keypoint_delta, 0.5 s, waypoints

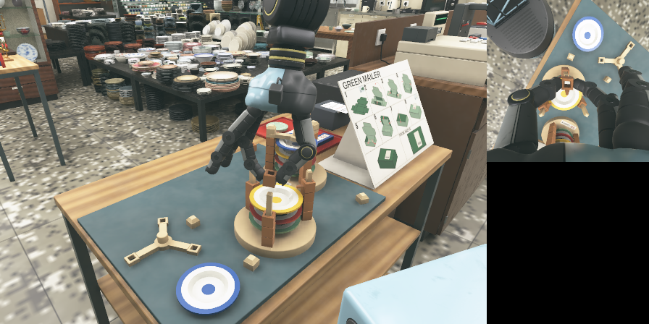R 48 287 508, -12 97 -22, -96 -5 28, 16, tips 0 -22 175, 30 99 175, 0 18 177, -30 95 176. Camera 480, 0 47 88, 100 0 0

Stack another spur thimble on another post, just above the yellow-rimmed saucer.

R500505495486499502514501494t500512496i500500500m500480492r500500500
